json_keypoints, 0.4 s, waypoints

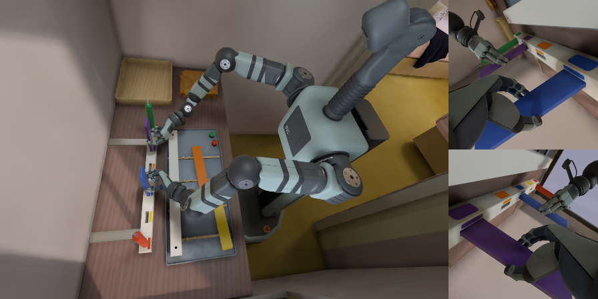R 661 -148 916, 93 -1 -38, 0 100 -1, 40, tips 13 12 104, 20 64 105, 6 65 105, -9 36 47. L 661 68 915, 93 0 -37, 0 100 -1, 40, tips 13 -12 105, 20 -64 105, 5 -64 105, -9 -36 47. Base. Camera 546 392 1727, -22 -49 -84, -98 11 19
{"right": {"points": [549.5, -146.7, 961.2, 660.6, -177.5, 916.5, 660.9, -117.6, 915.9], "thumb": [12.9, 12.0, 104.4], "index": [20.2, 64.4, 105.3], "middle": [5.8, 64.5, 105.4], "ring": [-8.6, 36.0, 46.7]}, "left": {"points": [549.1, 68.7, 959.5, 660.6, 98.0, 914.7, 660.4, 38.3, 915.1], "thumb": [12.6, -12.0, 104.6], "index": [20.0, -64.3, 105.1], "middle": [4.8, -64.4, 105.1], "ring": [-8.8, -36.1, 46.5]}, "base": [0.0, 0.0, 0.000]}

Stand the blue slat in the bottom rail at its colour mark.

{"right": {"points": [549.4, -147.0, 961.3, 660.4, -180.4, 916.5, 660.7, -115.5, 915.9], "thumb": [13.1, 8.9, 104.0], "index": [20.3, 67.9, 105.3], "middle": [5.8, 67.9, 105.4], "ring": [-8.6, 36.0, 46.6]}, "left": {"points": [549.1, 68.8, 959.3, 660.6, 100.7, 914.5, 660.4, 35.8, 914.8], "thumb": [13.1, -8.8, 104.6], "index": [20.1, -67.8, 105.0], "middle": [5.3, -67.8, 105.2], "ring": [-8.7, -36.1, 46.5]}}
